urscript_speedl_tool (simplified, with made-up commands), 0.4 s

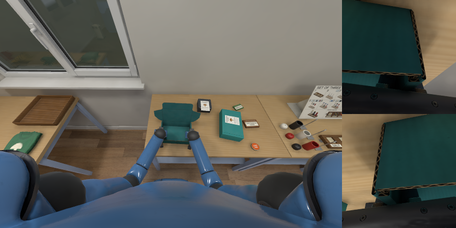R 162 866 405, 9 87 49, -100 7 7, 15. L -82 867 419, -5 87 48, -99 -10 7, 17. Base. Head 0 55. Camera 890, 0 82 57, 100 0 0

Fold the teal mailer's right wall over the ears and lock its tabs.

right: speedl(in_tool([-0.011, 0.000, -0.018, 0.00, 0.00, 0.00]), a=5)
right: rq_move(162)
left: speedl(in_tool([-0.009, 0.001, -0.018, -0.01, 0.02, 0.00]), a=5)
left: rq_move(162)
set_base([0.000, 0.000, 0.000])
set_head([0.00, 0.00])
